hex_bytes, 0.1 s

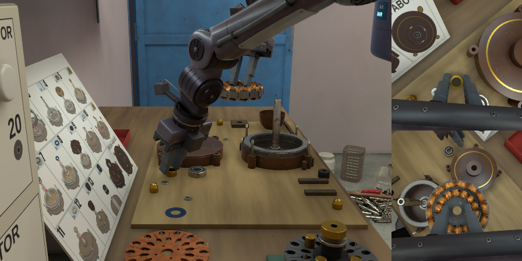R 110 196 1044, -25 90 -36, -83 0 56, 27. L -55 341 854, -31 90 31, 71 0 70, 24. Base. Camera 1214, 0 29 96, 100 0 0

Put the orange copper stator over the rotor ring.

8767007A4800800800A1F800800800800800800DB1800800800
